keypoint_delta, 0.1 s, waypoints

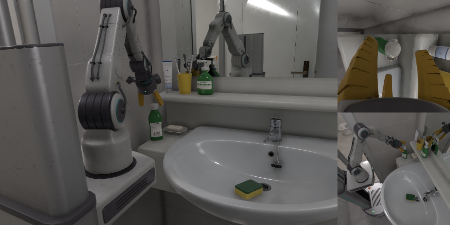R -96 270 1210, 11 76 64, 13 -65 75, 81. Camera 1308, -2 27 96, 100 6 0

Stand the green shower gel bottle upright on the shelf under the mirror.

R502508507503490511498511487
